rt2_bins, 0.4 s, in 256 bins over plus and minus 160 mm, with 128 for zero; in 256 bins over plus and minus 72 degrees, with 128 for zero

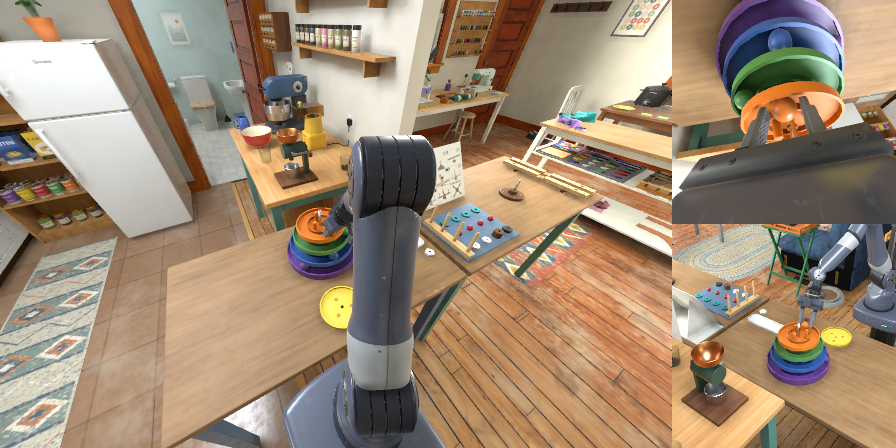R 532 -166 183, 49 7 -87, -14 99 0, 44. Base. Head -30 42. Camera 14 111 749, 64 -37 -67, -49 -87 0

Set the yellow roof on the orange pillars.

0 106 126 131 127 133 126 152 128 128 128 128 128
